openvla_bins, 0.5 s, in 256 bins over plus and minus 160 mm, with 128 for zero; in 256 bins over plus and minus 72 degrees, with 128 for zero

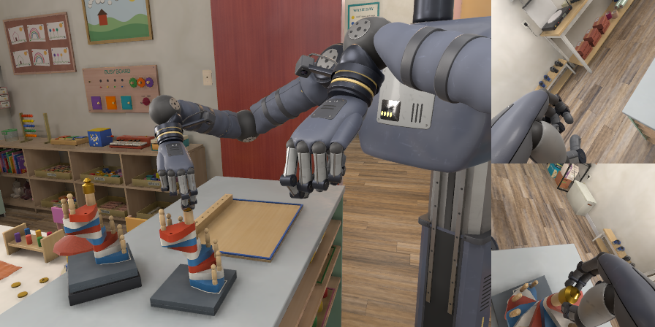R -133 85 878, 5 96 27, 31 24 -92, 19, tips 14 30 124, 24 64 125, 6 62 124, -10 40 63, -21 39 57. L 92 46 525, 5 96 27, 74 -22 63, 9, tips 18 -30 106, 18 -64 107, 7 -44 74, -10 -40 66, -22 -39 59. Base. Camera 541, -5 -96 -26

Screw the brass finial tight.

129 129 128 133 223 153 10 128 132 126 128 127 127 127 126 127 128 128 126 128 128 125 128 128 128 128 128 128 25 128 128 128 128 128 128 128 128 128 128 128 128 128 128 128 128 128 128
